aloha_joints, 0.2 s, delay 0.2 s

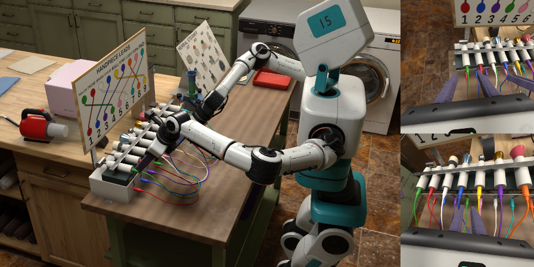R joints 112 -3 -113 76 -100 54 -80, 608 115 114, 60 20 -78, -10 -94 -31, 21. L joints 120 55 -112 85 -79 58 -156, 640 315 190, 56 -20 -81, -12 -98 16, 60. Torso joints 358. Base. Camera 140 1474 1119, 21 -81 -55, -97 -25 0
[2.088, 0.960, -1.958, 1.478, -1.379, 1.018, -2.718, 0.47, 1.948, -0.060, -1.970, 1.318, -1.744, 0.945, -1.405, 0.16, 0.358, 0.000, 0.000, 0.000]

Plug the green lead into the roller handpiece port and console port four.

[2.203, 1.085, -1.898, 1.633, -1.361, 1.127, -2.741, 0.47, 2.128, 0.001, -1.884, 1.473, -1.645, 1.117, -1.413, 0.47, 0.358, 0.000, 0.000, 0.000]
